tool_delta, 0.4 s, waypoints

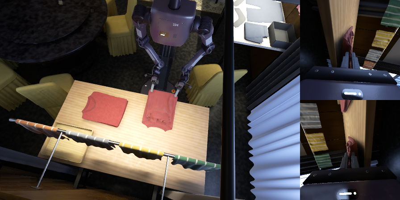R 75 1409 805, -20 18 -96, 4 98 18, 8. L 293 1408 758, -45 17 -88, -3 -98 -18, 8. Base. Camera 2265, 4 89 45, 100 -4 0

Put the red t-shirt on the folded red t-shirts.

R505349547467500500497 L508650547533492490497
